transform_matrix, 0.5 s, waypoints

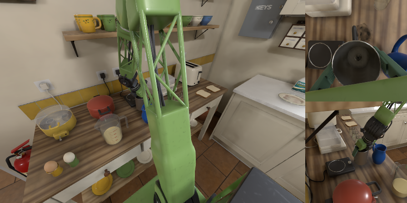R 606 -178 93, 11 -40 -91, -97 -26 0, 90. Camera 12 145 591, 65 -45 -61, -57 -82 0
matrix: 0.239 -0.965 0.106 0.606 -0.877 -0.261 -0.404 -0.178 0.417 0.004 -0.909 0.093; gripper: 0.090

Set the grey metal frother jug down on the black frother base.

matrix: 0.237 -0.965 0.112 0.606 -0.874 -0.262 -0.409 -0.178 0.424 -0.001 -0.906 0.138; gripper: 0.076
